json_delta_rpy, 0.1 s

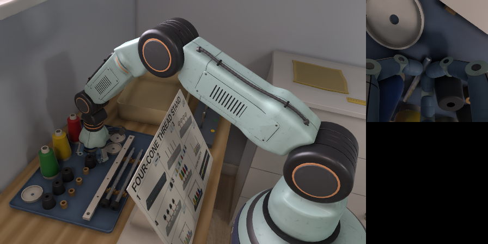R 578 -182 4, 5 -3 -100, -3 100 -3, 4, tips 0 -15 132, 7 3 132, -5 4 133. Base. Camera 185 462 751, 13 -78 -61, -96 -24 10

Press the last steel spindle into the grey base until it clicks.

{"arm": {"grip": 0.00}}
